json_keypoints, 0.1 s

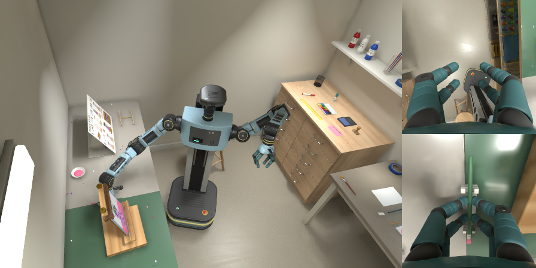R 469 -540 25, 3 -6 -100, 91 42 0, 1, tips 19 -7 131, 19 10 131, -19 9 130, -19 -8 130. L 340 336 455, 31 0 -95, 26 -96 9, 36, tips 19 26 131, 19 -26 131, -19 -26 131, -19 26 131. Base. Camera 1331 -36 1589, -71 1 -70, -11 99 12
{"right": {"points": [465.6, -533.2, 144.8, 459.8, -544.5, 25.0, 478.5, -535.7, 25.1], "thumb": [18.9, -6.8, 131.1], "index": [18.6, 10.0, 130.6], "middle": [-18.6, 9.5, 130.3], "ring": [-18.6, -8.1, 130.1]}, "left": {"points": [303.0, 336.6, 569.3, 347.1, 309.4, 457.6, 332.9, 362.9, 452.7], "thumb": [18.7, 26.1, 130.8], "index": [18.6, -25.7, 130.5], "middle": [-18.6, -25.7, 131.5], "ring": [-18.6, 25.6, 131.3]}, "base": [0.0, 0.0, 0.000]}

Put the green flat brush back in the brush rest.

{"right": {"points": [465.6, -533.2, 144.3, 460.1, -544.5, 24.5, 478.2, -536.0, 24.5], "thumb": [18.9, -7.4, 131.1], "index": [18.6, 11.6, 130.6], "middle": [-18.6, 10.0, 130.3], "ring": [-18.6, -9.6, 130.1]}, "left": {"points": [303.0, 336.4, 569.5, 347.1, 308.8, 457.7, 332.7, 363.0, 452.8], "thumb": [18.7, 26.3, 130.7], "index": [18.6, -26.8, 130.5], "middle": [-18.6, -25.6, 131.5]}}
